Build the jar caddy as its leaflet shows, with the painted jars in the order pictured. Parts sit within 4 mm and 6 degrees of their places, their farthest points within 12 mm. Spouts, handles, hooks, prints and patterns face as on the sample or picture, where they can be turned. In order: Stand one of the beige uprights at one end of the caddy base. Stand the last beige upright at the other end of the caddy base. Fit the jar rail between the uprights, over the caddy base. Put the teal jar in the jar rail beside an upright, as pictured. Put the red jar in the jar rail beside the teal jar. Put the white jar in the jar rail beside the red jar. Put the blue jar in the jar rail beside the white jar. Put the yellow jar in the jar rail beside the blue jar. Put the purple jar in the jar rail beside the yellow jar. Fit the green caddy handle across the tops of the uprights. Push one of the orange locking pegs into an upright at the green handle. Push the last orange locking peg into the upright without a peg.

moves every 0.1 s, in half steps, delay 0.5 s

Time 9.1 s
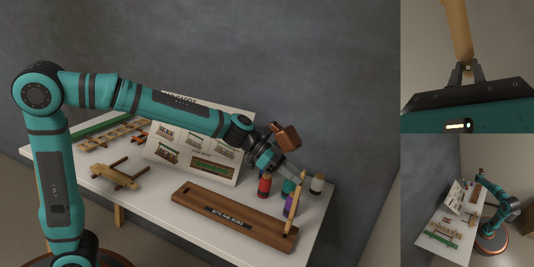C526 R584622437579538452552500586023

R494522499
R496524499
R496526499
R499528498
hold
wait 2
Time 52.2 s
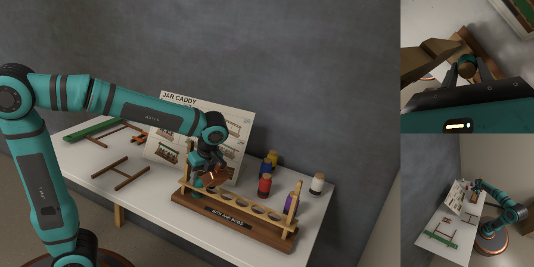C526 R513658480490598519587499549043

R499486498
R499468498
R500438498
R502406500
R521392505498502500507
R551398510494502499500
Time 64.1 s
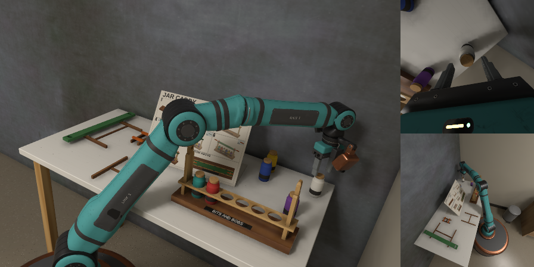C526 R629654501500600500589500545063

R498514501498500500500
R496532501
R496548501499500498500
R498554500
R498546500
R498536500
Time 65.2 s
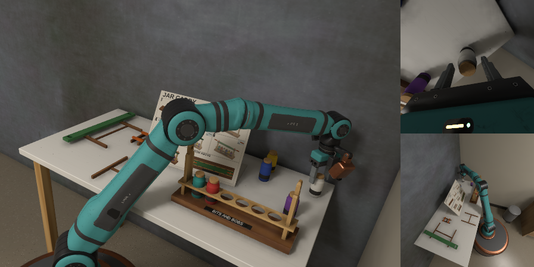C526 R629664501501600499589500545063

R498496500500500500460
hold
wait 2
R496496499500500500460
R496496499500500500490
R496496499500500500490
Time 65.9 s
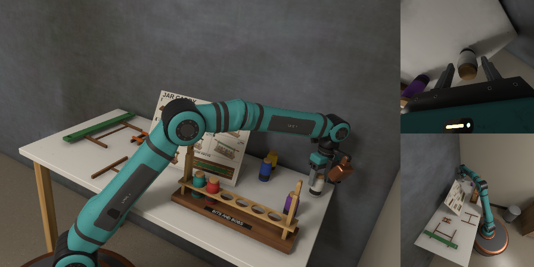C526 R629666501501600499589500545063

R498496500500500500490
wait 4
R496476499
R490454498
R468426488
R442410478
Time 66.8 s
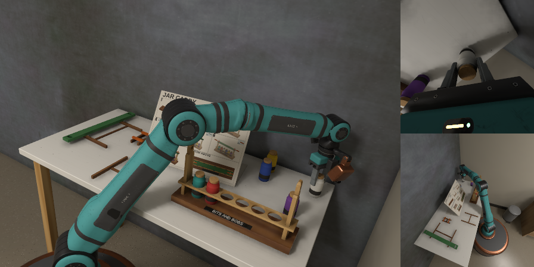C526 R629666501500600499589500545043

R411408466500498500500
R392418460
R381432455
R374442451500498500500
R370448450
R368454450
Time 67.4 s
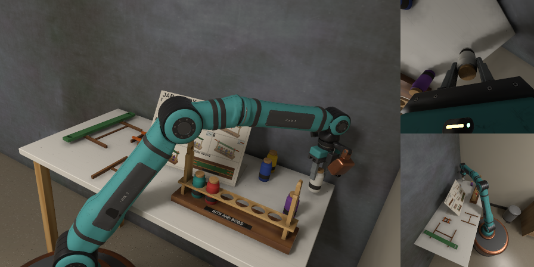C526 R625657499500600499589500545043

R368460450500498500500
R368466450
R366470449500498502500
R364474449500498502500
R364480449
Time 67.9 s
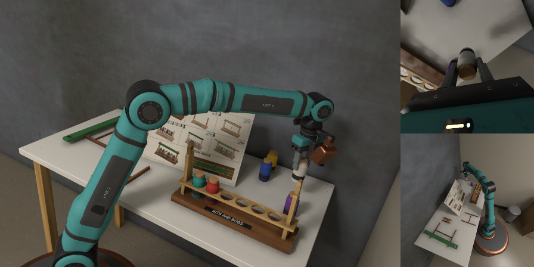C526 R601643490501600500589499546043

R362488448500498500500
R362496448500498500500
R367504447
R378520452500498502500
R396532461
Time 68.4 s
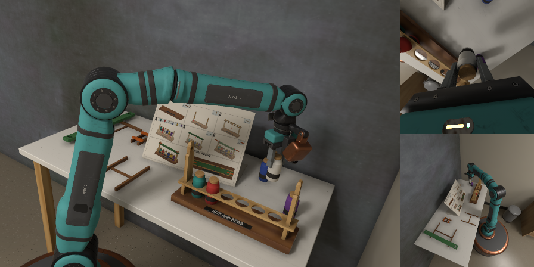C526 R574636479501600500588500547043

R428542473
R457540483
R479528493
R490514498
hold
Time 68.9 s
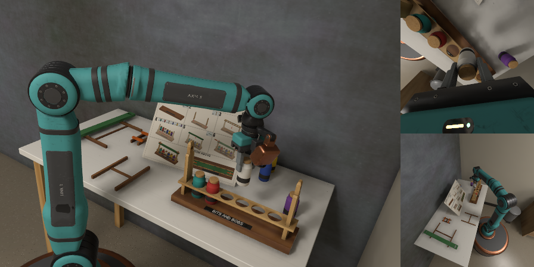C526 R544637467500600500588500548043

hold
hold
R498506500500500498500
R498518500
R496532499500498498500
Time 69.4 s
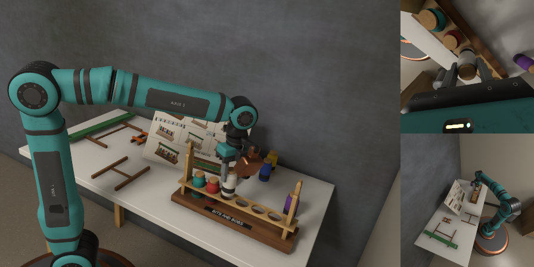C526 R537644465500600500587500548043

R496544499
R498554500500500498500
R498558500
R498550500
R496536499
R496520499
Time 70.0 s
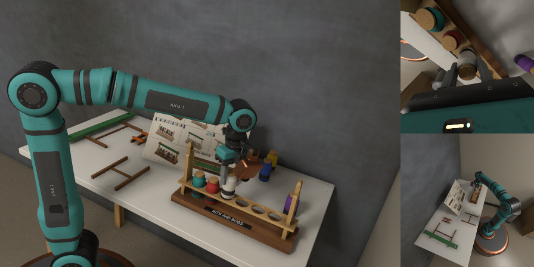C526 R537647465500600500587500549043

hold
hold
hold
R498500500500500500513
hold
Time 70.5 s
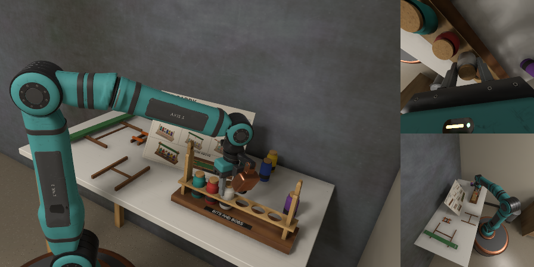C526 R537658465501600500587499549043

hold
hold
R498486500
R498470500
R498446500
R498426500
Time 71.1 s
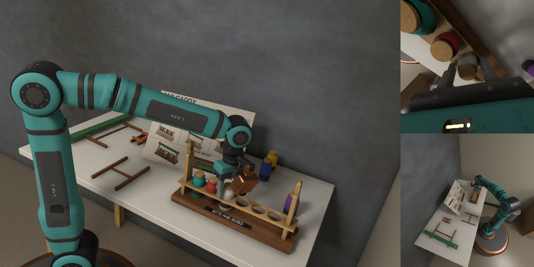C526 R537659465501600500587499549056

R507422512
R527438533
R550462557500502502507
R570484576
R584496588501502502500
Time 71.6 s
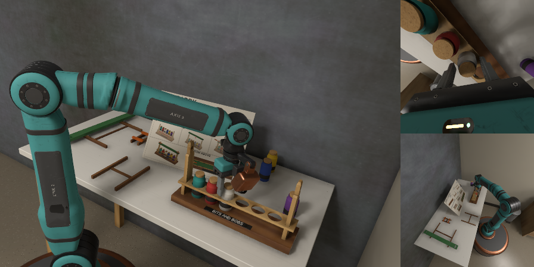C526 R537655465501600500587499549056

R591502592501504502500
R594504590
R595504591501504502500
R593504592501504502500
R593504594
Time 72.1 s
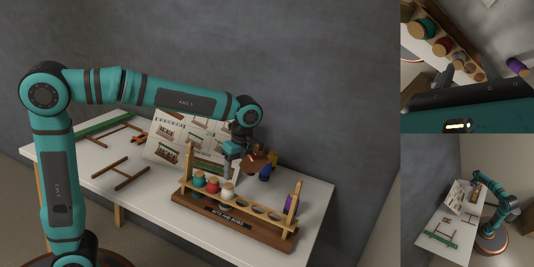C526 R544644472501600500588500548063

R585506601502504500500
R575508606502502499500
R565514608
R552520607501500496500
R538528589499500496500
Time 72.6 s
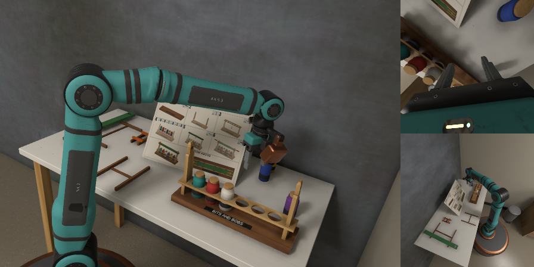C526 R566646494498600500589502545063

R522532563
R508526535
R503516515
hold
hold
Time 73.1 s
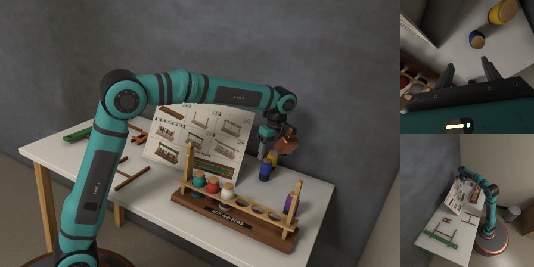C526 R581649516499600500590501545063

hold
R496514499500498498500
R496532499
R496548499
R498554500500500498500
